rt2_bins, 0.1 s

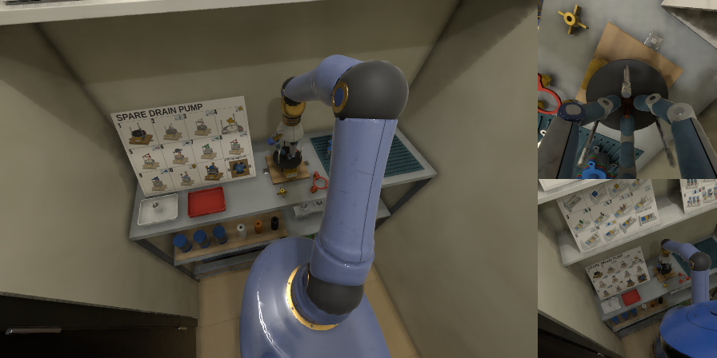R 528 -32 91, 0 0 -100, 100 4 0, 20, tips 0 -18 147, 15 9 147, -16 9 146. Base. Head -11 55. Camera 11 138 675, 57 -11 -81, -18 -98 0

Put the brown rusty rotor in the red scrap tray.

0 128 128 128 128 128 128 230 128 132 128 124 126 128 131 126 128 128 128 128 128 128
